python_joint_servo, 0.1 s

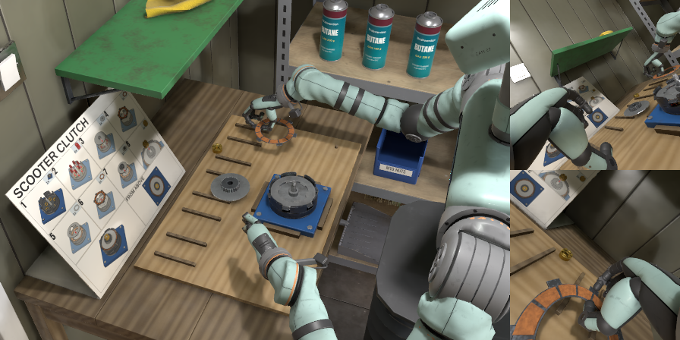R joints 24 32 3 86 55 -68 23, 578 -357 57, 17 13 -98, 99 0 17, 10, tips 14 23 91, 15 54 92, 6 37 57. L joints 14 37 -36 122 25 -33 43, 430 51 116, 36 -54 -76, -72 36 -60, 33, tips 13 -8 92, 13 -70 92, 6 -37 62. Torso joints 277. Base. Camera 155 795 1043, 26 -69 -68, -94 -35 0
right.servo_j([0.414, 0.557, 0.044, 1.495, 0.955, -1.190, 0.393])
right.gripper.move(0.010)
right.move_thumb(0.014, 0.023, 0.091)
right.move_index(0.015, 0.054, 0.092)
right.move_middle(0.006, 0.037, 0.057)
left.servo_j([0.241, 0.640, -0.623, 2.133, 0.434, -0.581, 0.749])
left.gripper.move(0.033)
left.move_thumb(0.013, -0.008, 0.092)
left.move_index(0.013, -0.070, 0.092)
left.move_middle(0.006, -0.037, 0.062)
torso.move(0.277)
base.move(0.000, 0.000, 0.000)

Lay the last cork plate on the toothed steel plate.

right.servo_j([0.382, 0.541, 0.026, 1.627, 0.993, -1.285, 0.429])
right.gripper.move(0.000)
right.move_thumb(0.015, 0.027, 0.089)
right.move_index(0.015, 0.050, 0.090)
left.move_thumb(0.013, -0.007, 0.092)
